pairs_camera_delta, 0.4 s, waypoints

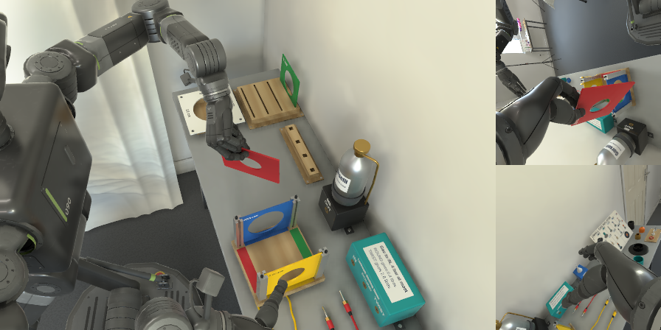R 93 223 654, 64 -20 74, 69 58 -44, 96, tips 15 -12 123, 21 106 124, 4 106 125, -13 107 122, -28 104 102. L -12 -33 995, 66 52 53, 43 -85 30, 0, tips 15 -39 125, 23 -54 125, 6 -52 125, -10 -43 56, -22 -42 51. Base. Camera 1130, 0 -59 -80

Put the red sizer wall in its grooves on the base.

R: position x=+0 y=+0 z=+0 rotation rx=+0.1 ry=+0.0 rz=+0.0 | L: position x=-20 y=+84 z=-54 rotation rx=+2.3 ry=+17.4 rz=+19.8 thumb thumb_x=-1 thumb_y=-13 thumb_z=-4 index index_x=+0 index_y=+6 index_z=-3 middle middle_x=-1 middle_y=+7 middle_z=-4 ring ring_x=+0 ring_y=+0 ring_z=+0 little little_x=+1 little_y=+1 little_z=+1 | base forward=+0 left=+0 turn_left=+0.0
